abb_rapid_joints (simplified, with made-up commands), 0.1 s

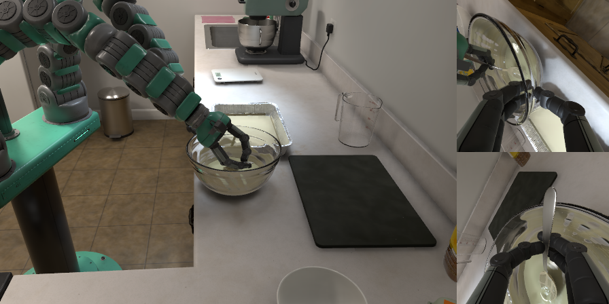R joints 23 9 -25 20 88 9 86, 848 -160 106, 76 8 -64, -40 -72 -57, 0, tips 0 9 133, 12 15 147, -12 16 147. L joints -20 8 -1 26 22 4 -33, 701 -59 96, 60 -29 -75, -59 47 -66, 1, tips 0 8 144, 12 -9 147, -12 -9 146. Camera 996 -954 597, -21 84 -51, 97 25 2
T_ROB_R: MoveAbsJ [23.3,9.2,-25.2,20.2,87.6,8.8,86.2], v10, fine, tool0;
T_ROB_R: g_MoveTo 0.0;
T_ROB_R: Set_thumb [0.0,9.2,133.3];
T_ROB_R: Set_index [11.5,15.3,147.5];
T_ROB_R: Set_middle [-11.5,16.1,147.0];
T_ROB_L: MoveAbsJ [-20.4,7.5,-1.1,25.9,21.7,4.3,-33.0], v10, fine, tool0;
T_ROB_L: g_MoveTo 0.5;
T_ROB_L: Set_thumb [0.0,8.3,144.4];
T_ROB_L: Set_index [11.5,-9.4,146.7];
T_ROB_L: Set_middle [-11.5,-9.1,146.3];

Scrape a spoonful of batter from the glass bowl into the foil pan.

T_ROB_R: MoveAbsJ [23.5,9.5,-25.3,20.0,85.2,8.7,88.9], v80, fine, tool0;
T_ROB_R: Set_thumb [0.0,12.2,132.0];
T_ROB_R: Set_index [11.5,13.3,145.5];
T_ROB_R: Set_middle [-11.5,12.1,146.0];
T_ROB_L: MoveAbsJ [-20.6,7.4,-0.8,26.0,21.6,4.0,-33.2], v20, fine, tool0;
T_ROB_L: g_MoveTo 0.0;
T_ROB_L: Set_thumb [0.0,-7.4,138.0];
T_ROB_L: Set_index [11.5,16.0,132.2];
T_ROB_L: Set_middle [-11.5,17.6,128.8];
